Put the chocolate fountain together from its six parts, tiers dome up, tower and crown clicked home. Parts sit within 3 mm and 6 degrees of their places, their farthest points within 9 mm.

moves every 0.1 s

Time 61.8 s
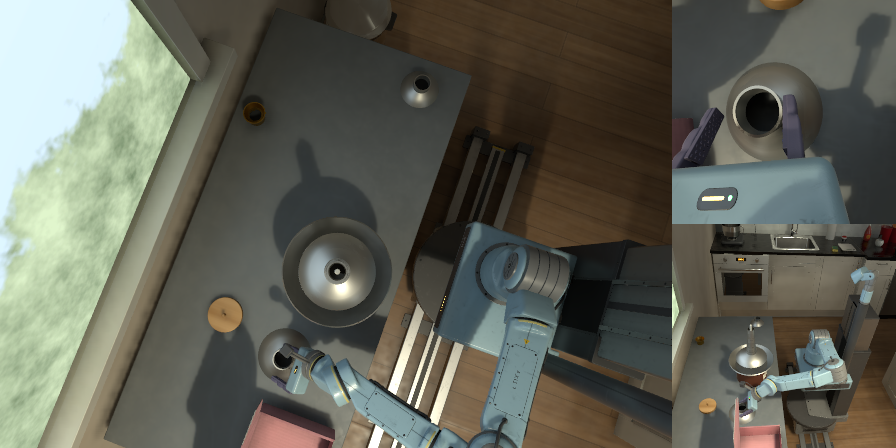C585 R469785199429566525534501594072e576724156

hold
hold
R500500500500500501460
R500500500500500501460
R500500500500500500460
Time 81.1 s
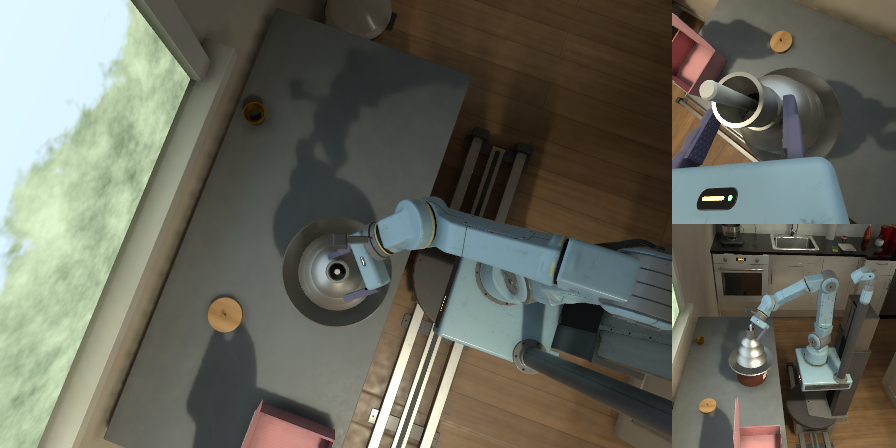C585 R500716253424559472465500594072e609654239

R517487512
R519487518
R516495529500501500500
R510504542499502500500
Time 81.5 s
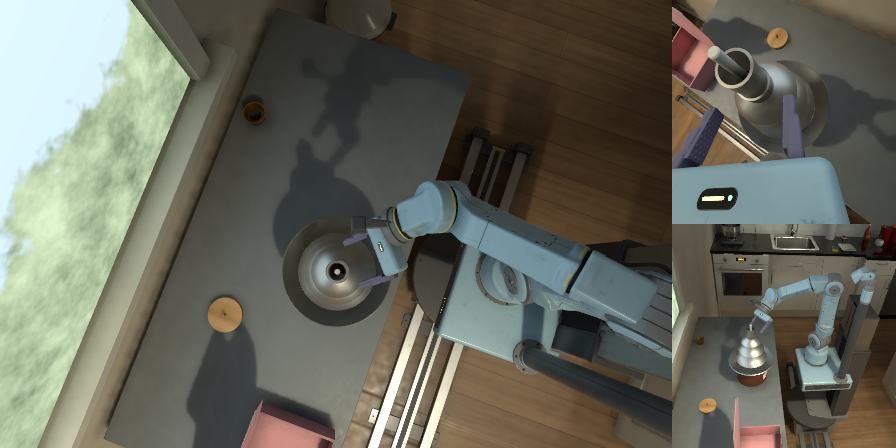C585 R508711261424559473466500594072e611654233

R502515548499503501500
R495522547500504501500
R490528546500504501500
R487532544499504501500
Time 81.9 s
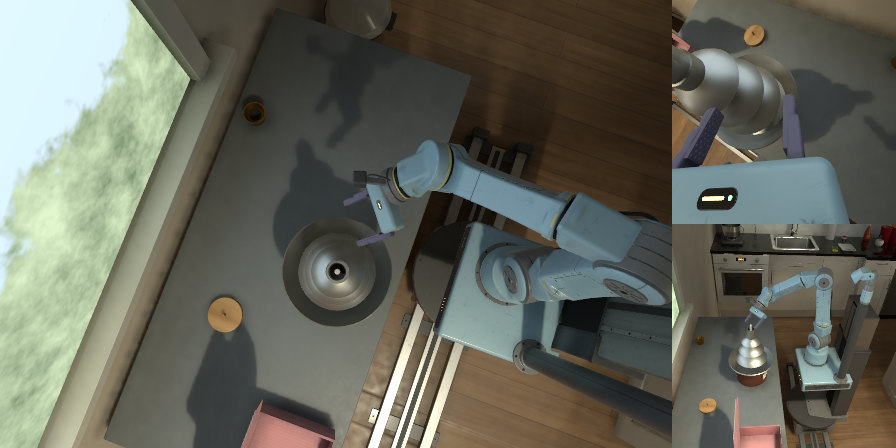C585 R507720282422558476471500596072e607654253

R485535539500505501500
R483537536500506500500e487515558
R481538532500507500500
R479539531500507501500
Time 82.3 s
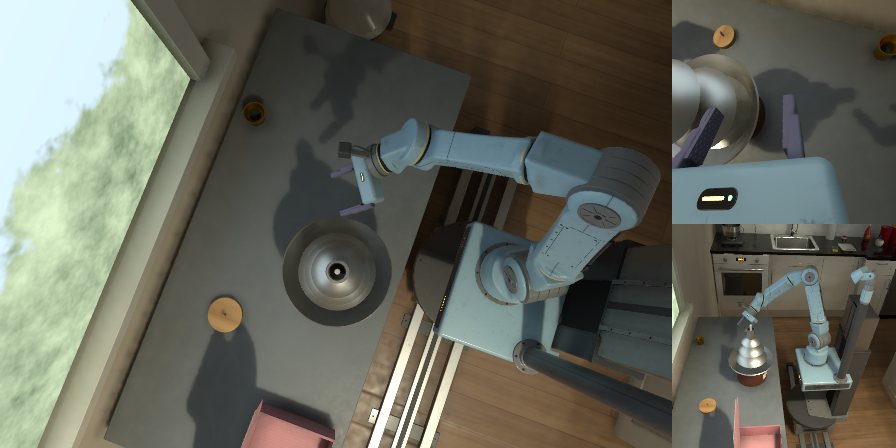C585 R500734297420558481477501597072e601660279

R476540529500507500500
R474538530500507500500
R471535531500508500500
R470532532500508500500e477533538
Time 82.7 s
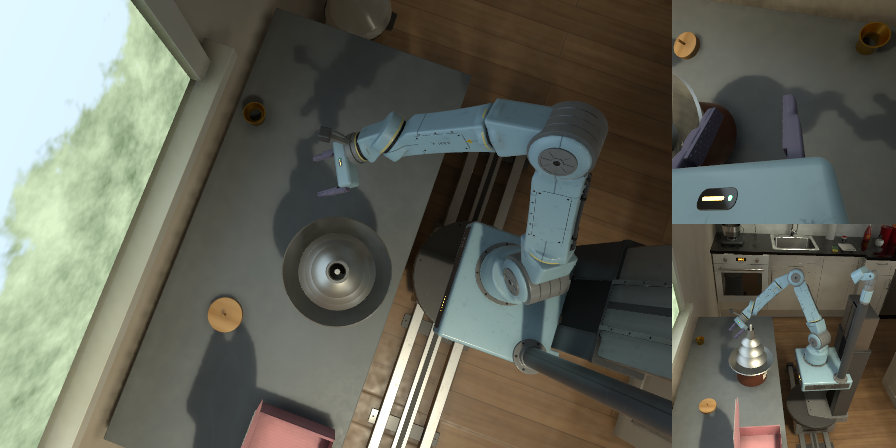C585 R488753312419557491489501599072e591673299

R468528534500507500500e475534533
R466525536500507500500e474533526
R466522537500507500500
R465520538500507500500
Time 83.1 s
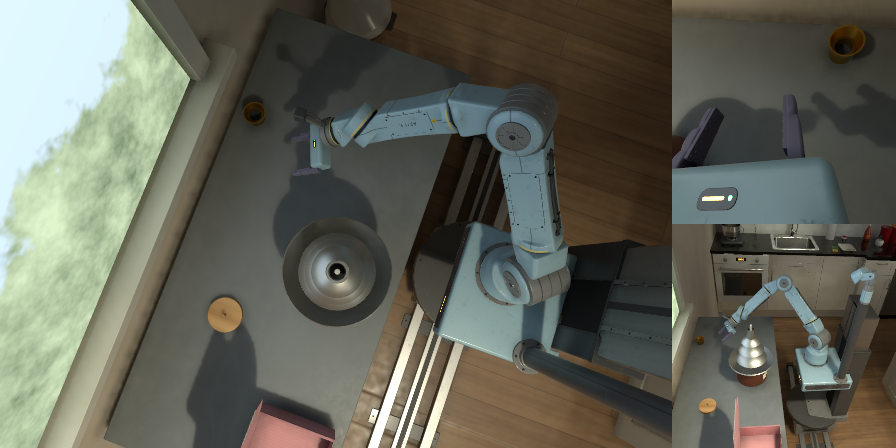C585 R475766327418558499500501600072e580688312

R465517539501506500500
R464516540501506500500
R464516541500506500500
R463516541500506500500
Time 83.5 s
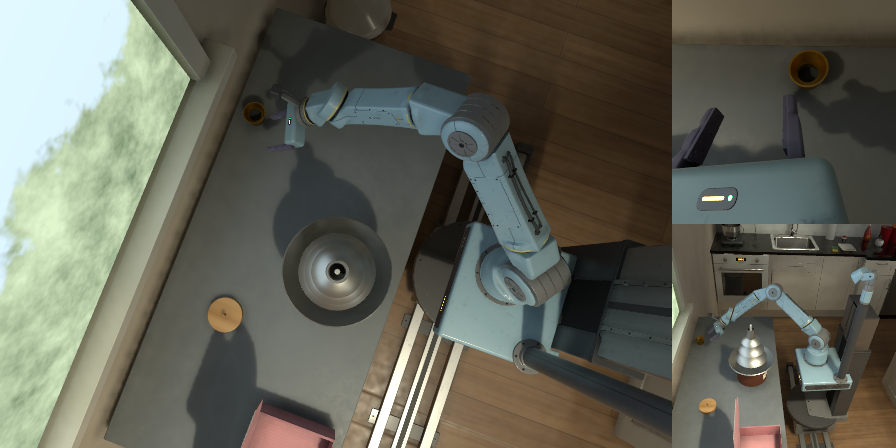C585 R460774345419558506508501600072e562699311

R464515539500506500500
R467513536501506500500
R474511527501504500500
R482509516500503500500
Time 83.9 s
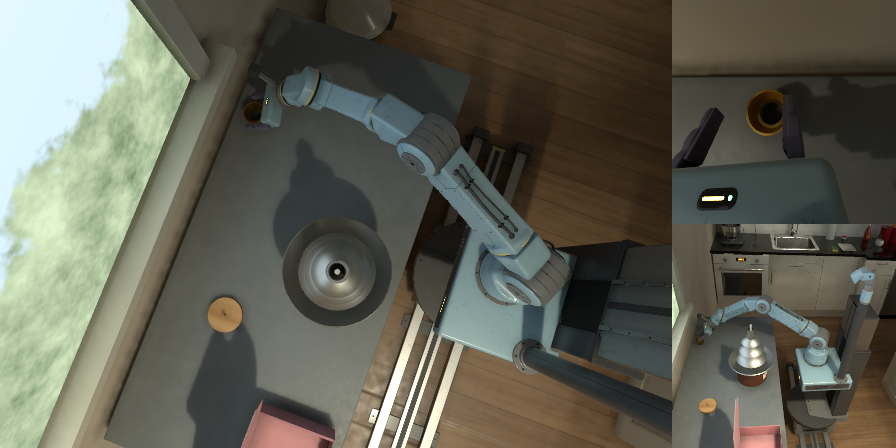C585 R447781360420559512515500599072e546716308

R491503508500502501500
R496500502
hold
hold
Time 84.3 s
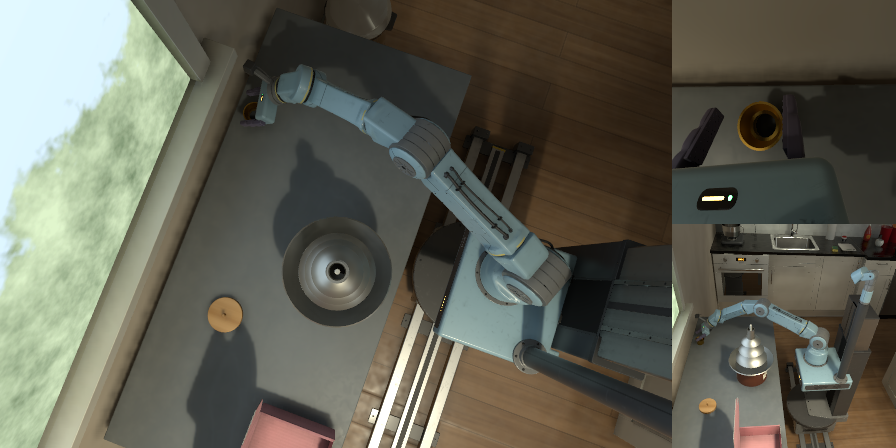C585 R445782362420559514517500599072e544720307

R497507499
R495515499500500499500
R493520499
R493518499
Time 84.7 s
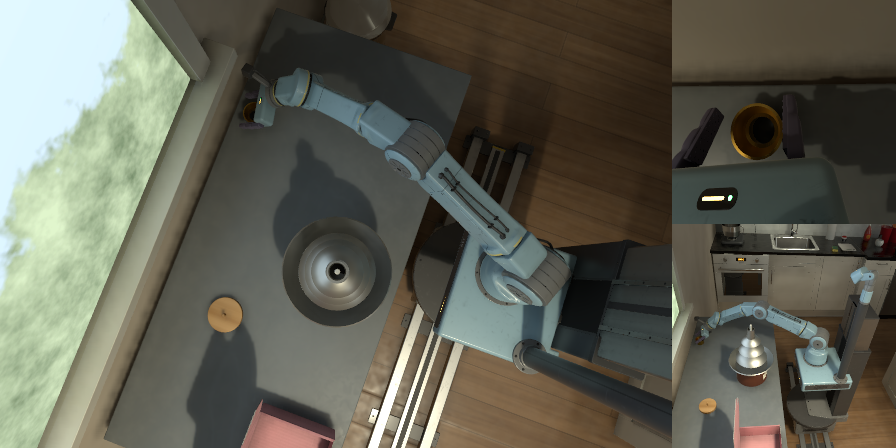C585 R443787361421560514517500599072e542724308

R494516499
R495511498
R497504499
R499502500
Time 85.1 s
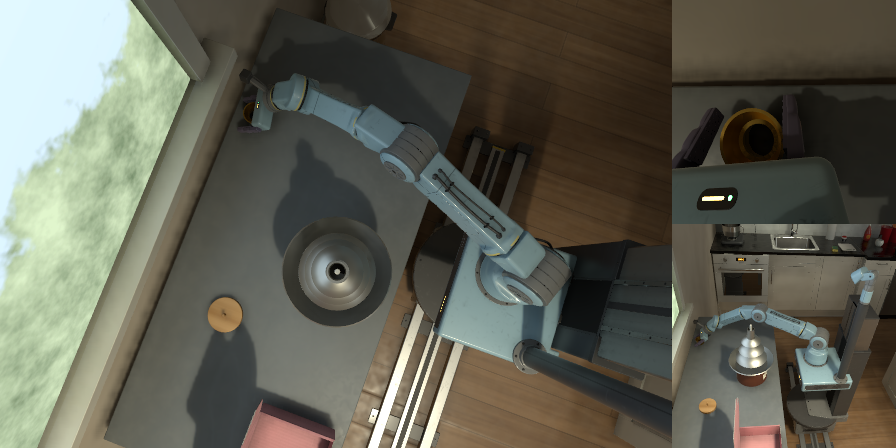C585 R441792361421559514517500599072e540729308

hold
hold
R501500500500500500460
R501500500500500500460
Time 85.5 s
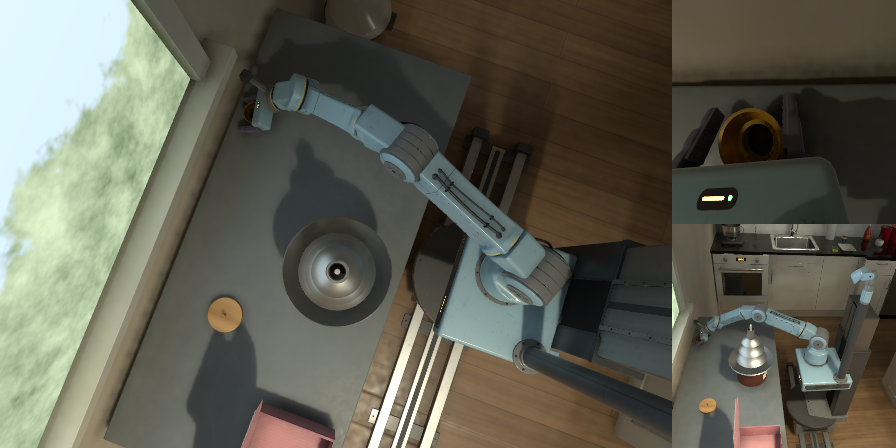C585 R441792361421559514517500599068e540729308

R500500500500500500460
R500500500500500500460
R500500500500500500490
R500500500500500500490
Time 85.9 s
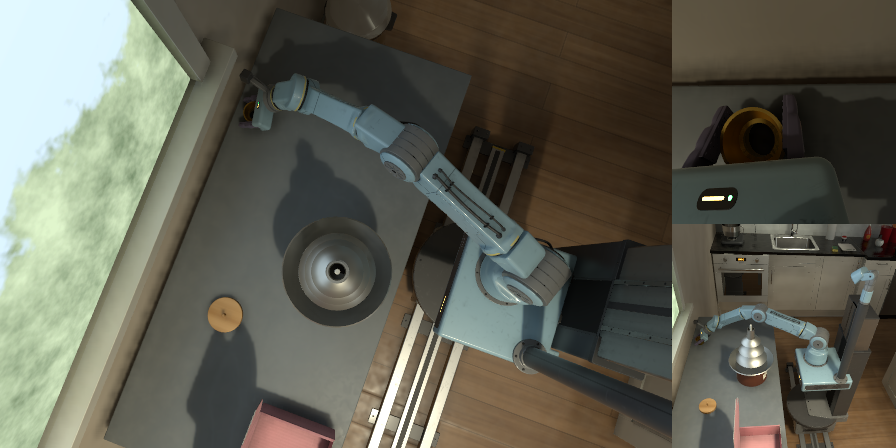C585 R441792361421559514517500599058e540729308

R500500500500500500490
hold
R500499500
R501492499
R503485496500499500500
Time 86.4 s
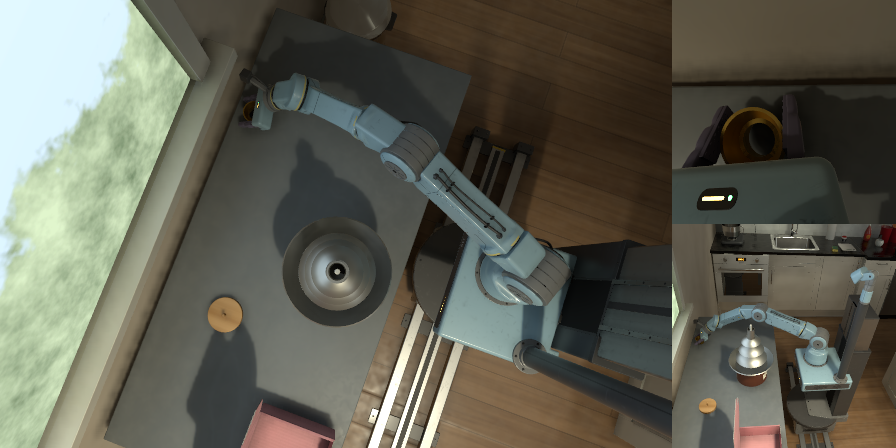C585 R441790360421559514517500599058e540728307

R510479486500498500500
R517477476500497500500
R522474467499496501500
R525476461499496500500
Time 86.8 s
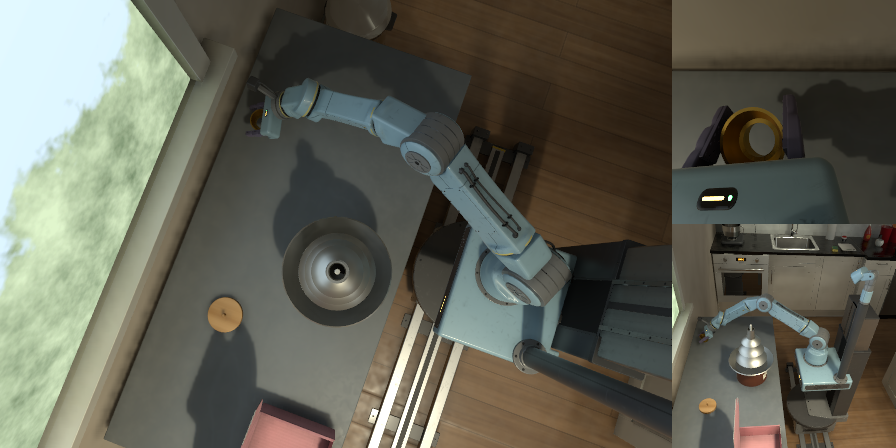C585 R449780349420559510512500599058e548712308

R527475458499495500500
R526475459499495500500e536465506
R525474460499495500500e536469505
R523472460499494501500e532471499
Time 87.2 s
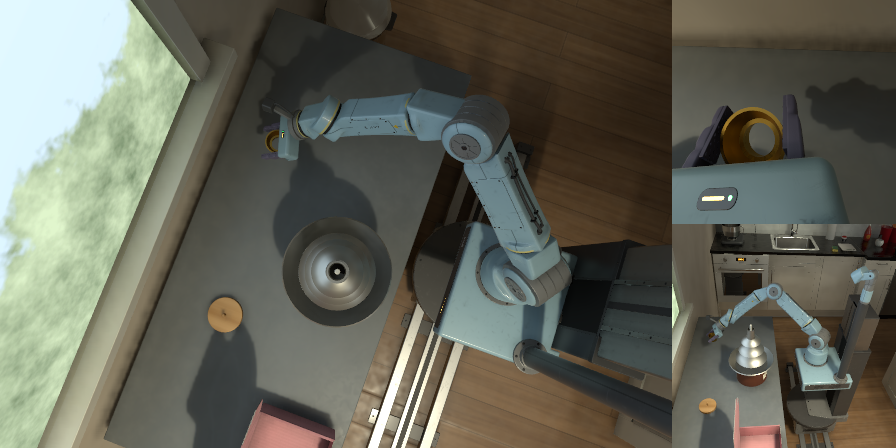C585 R459769332419559504505501600058e564696310

R520471461499494501500e526471490
R519467462500495500500e521468480
R516465464500495500500
R513462466499495500500
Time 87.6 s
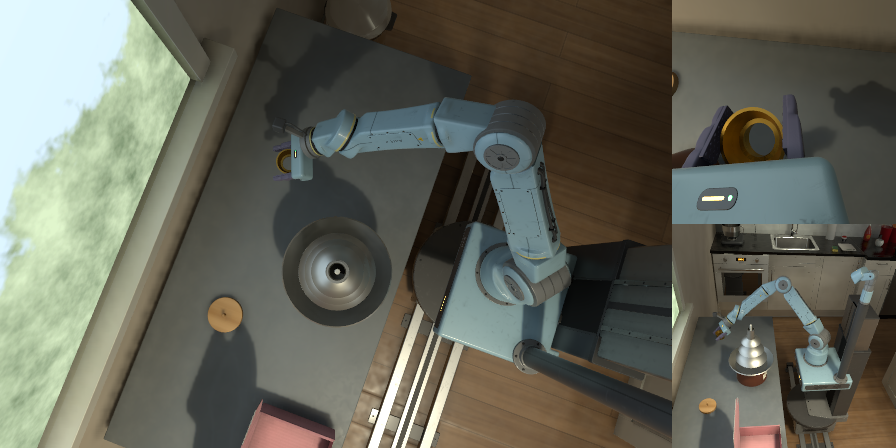C585 R467754315418558497497501600058e574682302

R511459467499495500500
R509457468500495500500
R508457470500495500500
R508458471500495500500
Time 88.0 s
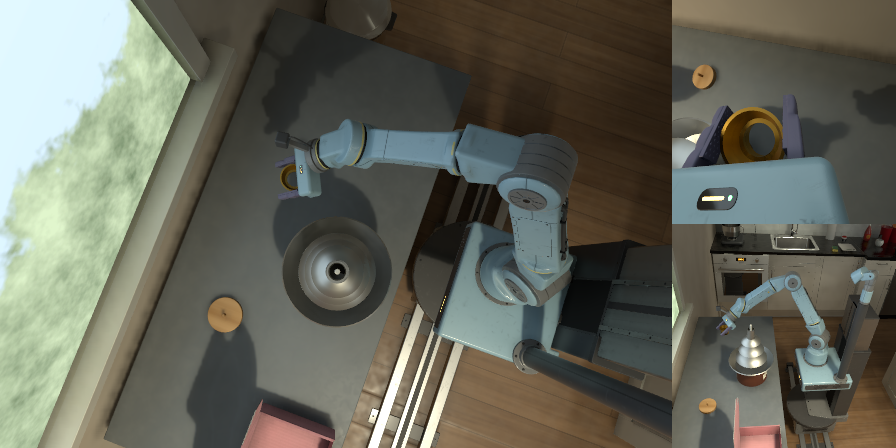C585 R471736302419558491490501599058e579669284

R508457470500495500500
R508457470500495500500
R509459469500495500500
R511459468500495500500
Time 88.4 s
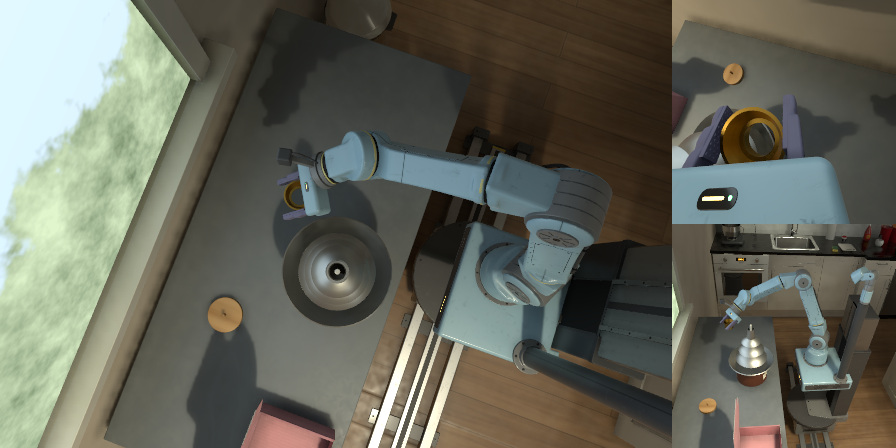C585 R475717288420558485482501598058e586661269

R513460466500495500500
R514463466500495500500
R515464465501495500500
R516465463501495499500
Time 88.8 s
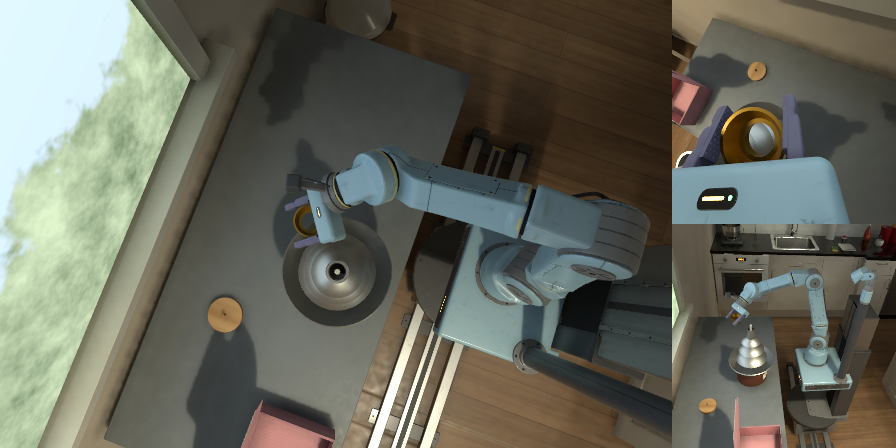C585 R481701273421558479475500597058e595656257

R517469462500495499500
R518474463500495500500
R517483467500495500500
R514493471500496500500
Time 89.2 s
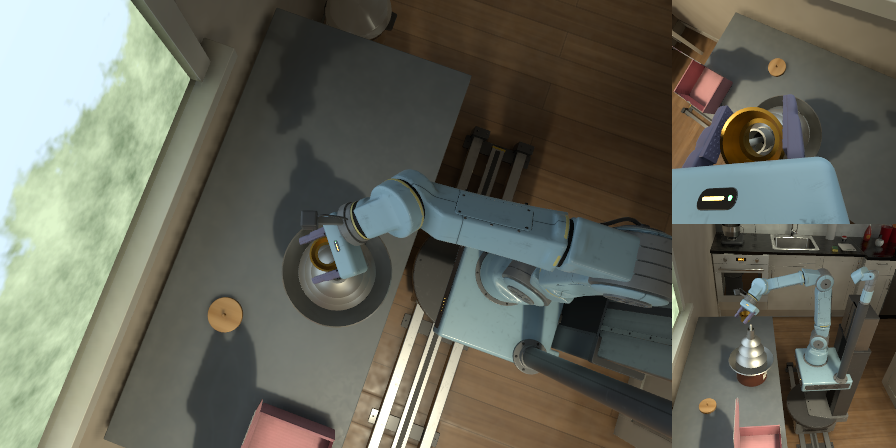C585 R488691259423558474469500595058e605654248

R511507477500497500500
R509516483500498500500
R505519491500498499500
R502517496
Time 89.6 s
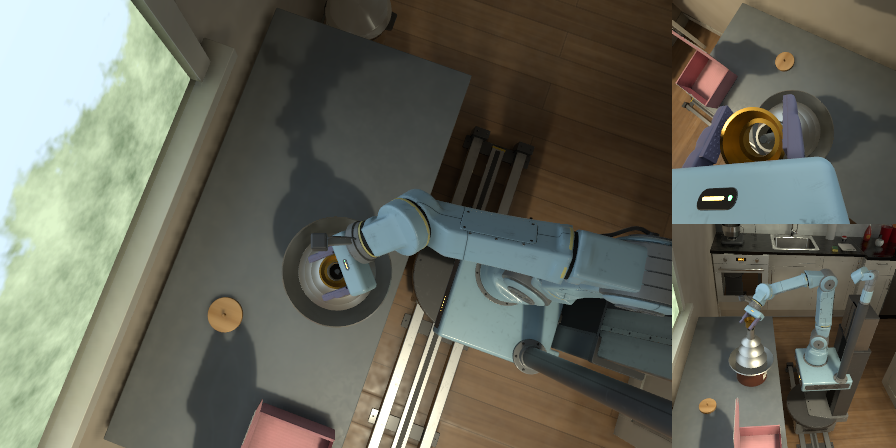C585 R491696251424559472465500594058e608654245

R500510499500500500500
R500504500
hold
hold
R501502501
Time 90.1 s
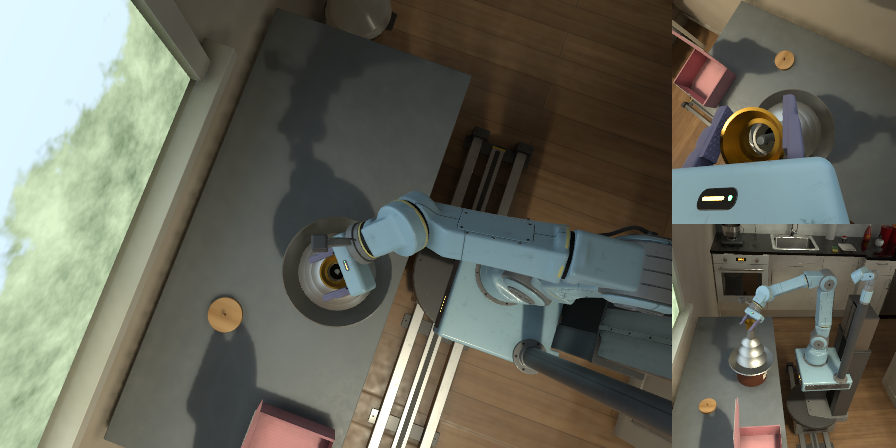C585 R491699251424558472465500594058e608654245

R501504501500500499500
R501506501
R500508500
R500510500
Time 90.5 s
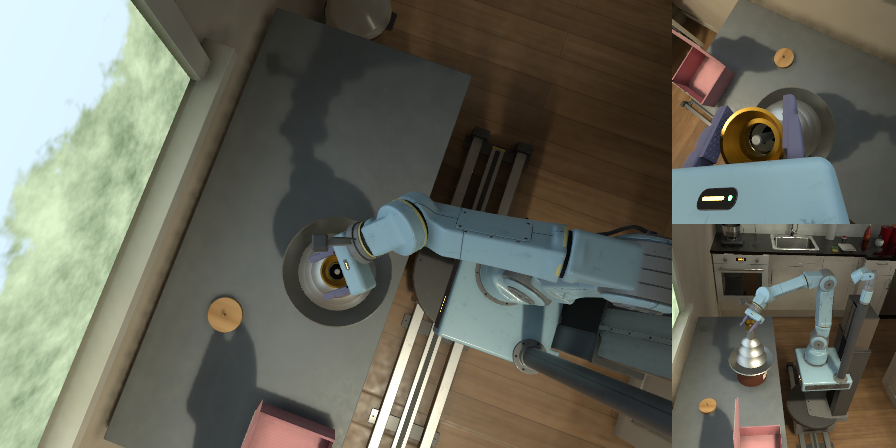C585 R492702251424559472465500594058e607654246

R500512500
R500510500501500501500
R500509500
R499509500502500502500
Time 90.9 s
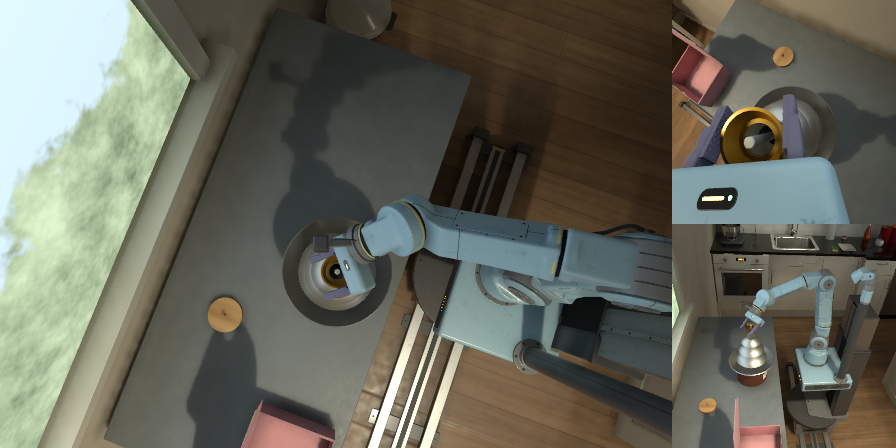C585 R492705251424559472466500594058e607654246

R498512500503500502500
R497515500504500503500
R496517500
hold
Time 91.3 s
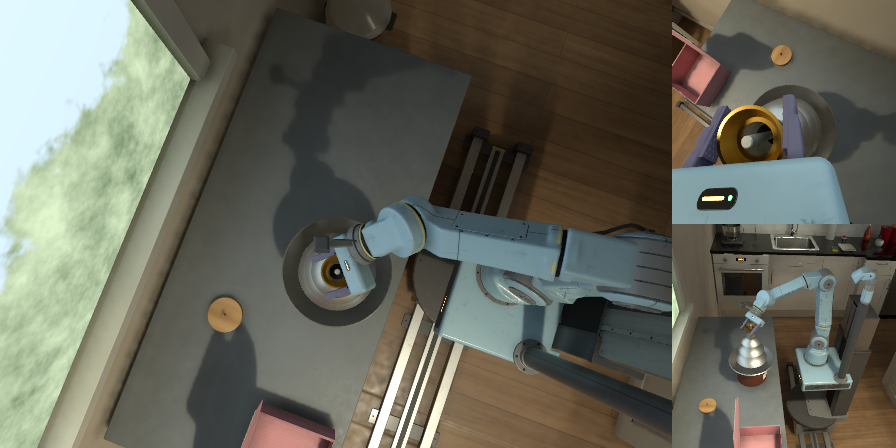C585 R492706251424560473466499594059e606654246

R495514499503499505500
R494513499
hold
R494512499
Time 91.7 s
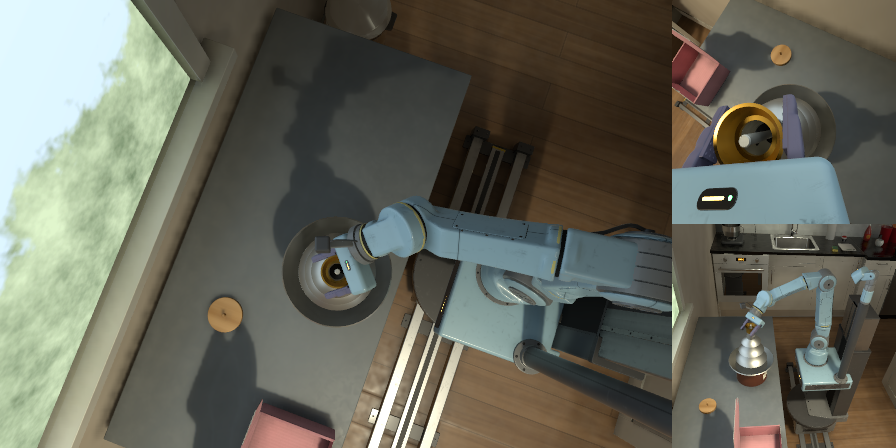C585 R492707251424559473466498594058e606654246

R495508499501499503500
R497505499500499501500
R499501500499499500500
R500498500498500499500
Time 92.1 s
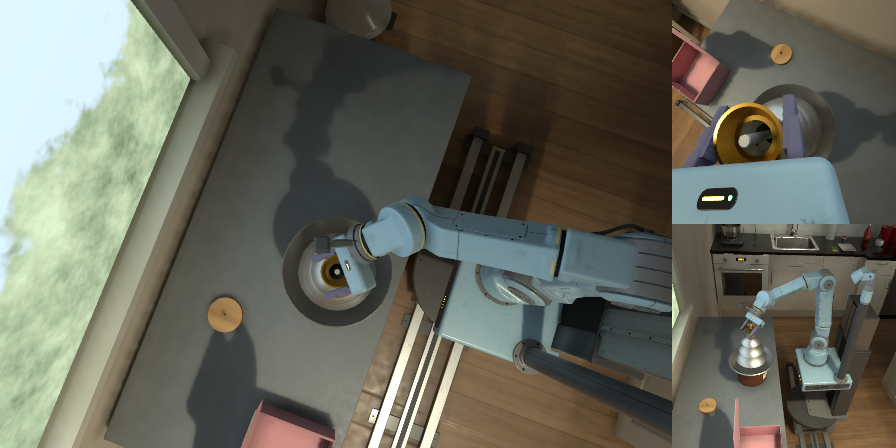C585 R492707251424559473465499594058e607654246

hold
hold
hold
R500498501498500500514
R500498502
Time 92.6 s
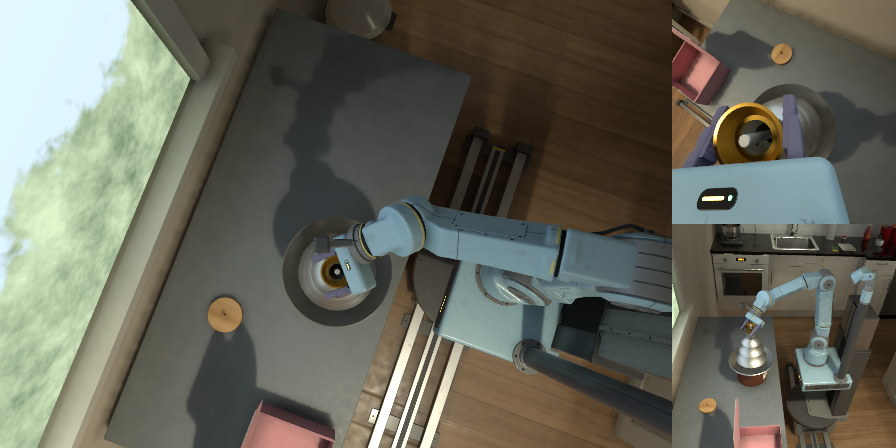C585 R492707252424559472465499594061e607654246

R499499502
R500499502
R505496503
R510492505
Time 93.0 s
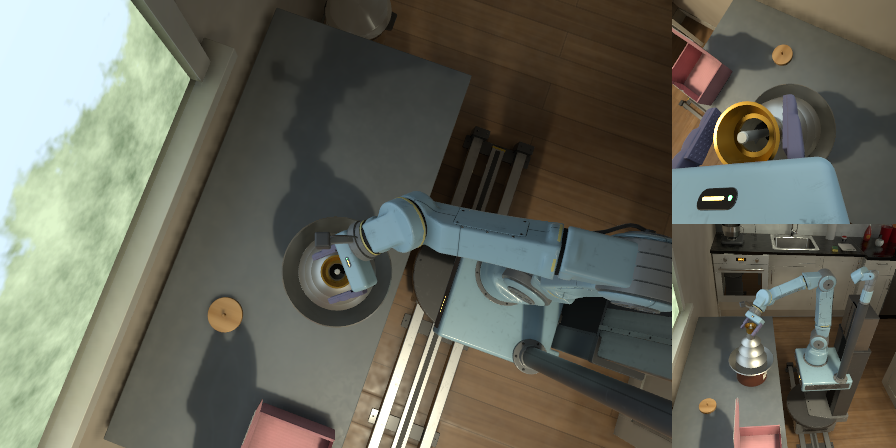C585 R493706253424559472465500594072e607654246

R517485508
R523478510
R529472511
R531470512
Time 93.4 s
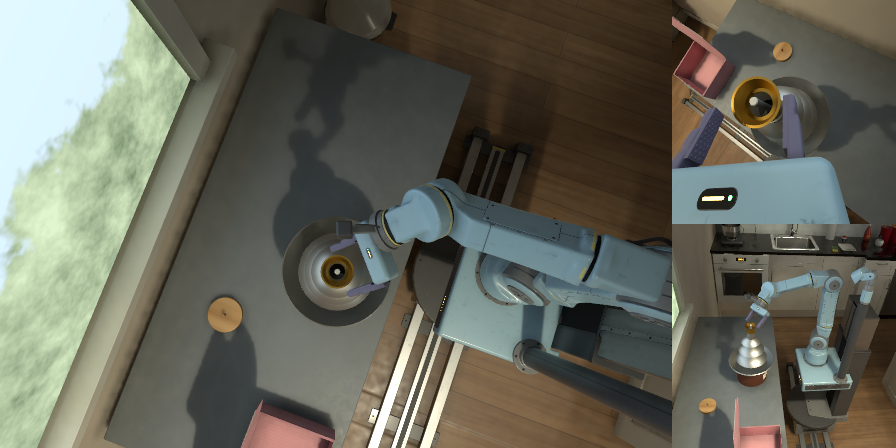C585 R503697257424559472465500594072e616653240

R531469513
R528472512e516502483
R521478509
R514485505
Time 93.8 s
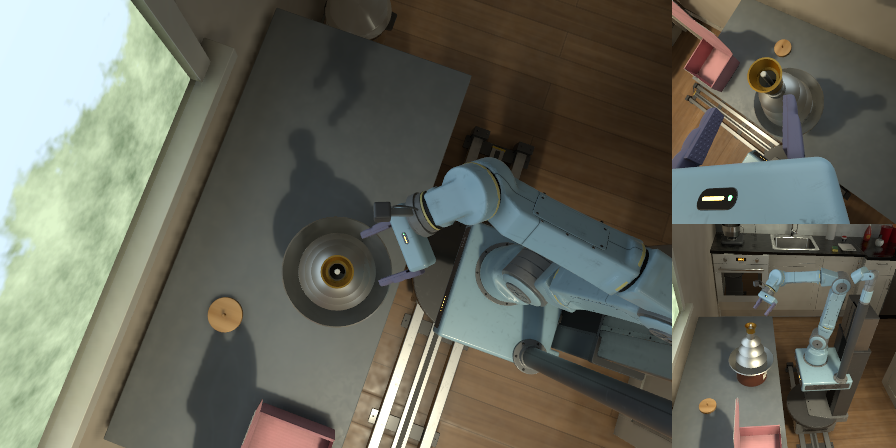C585 R515685261424559472465500594072e623654233

R507493503
hold
hold
hold
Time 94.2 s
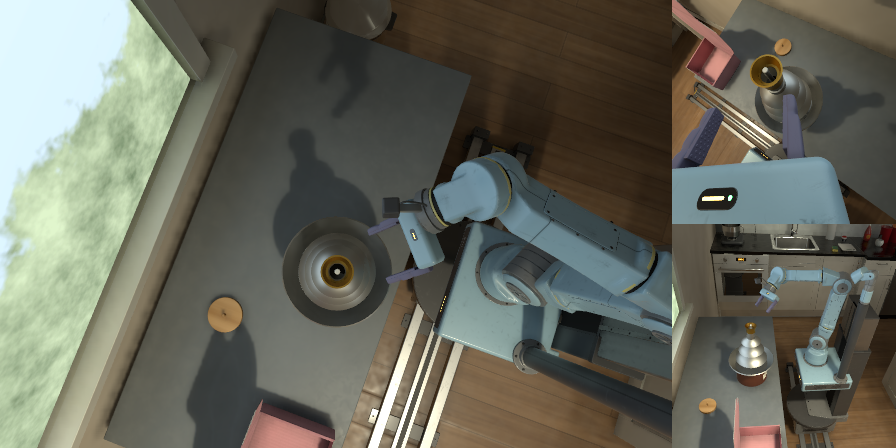C585 R517683262424559472465500594072e624654232

hold
hold
hold
hold
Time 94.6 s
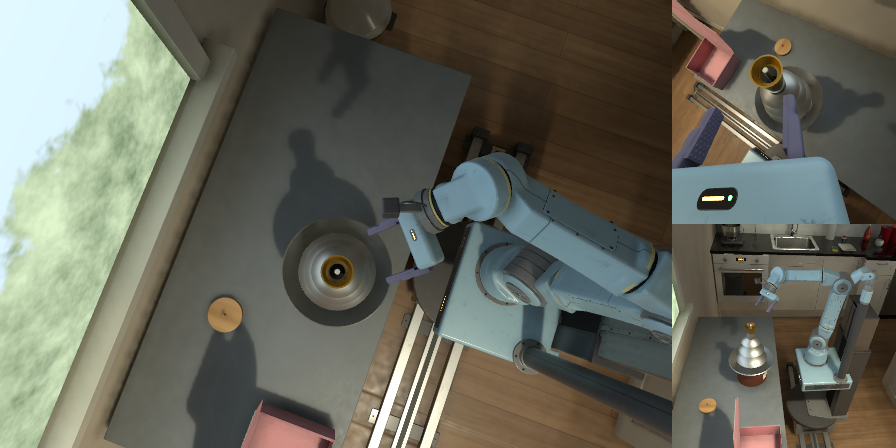C585 R517683262424559472465500594072e624654232

hold
hold
hold
hold
